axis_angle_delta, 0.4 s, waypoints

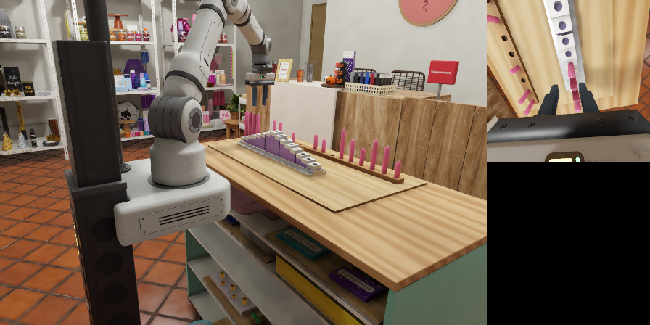R 552 347 209, 0 2 -100, -99 13 0, 34. Base. Camera -245 -820 409, 50 81 -31, 85 -52 1

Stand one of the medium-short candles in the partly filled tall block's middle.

position: 7.8 5.5 1.4; rotation: 0.52 -0.13 -0.85 14.1
base: 0.0 0.0 0.0
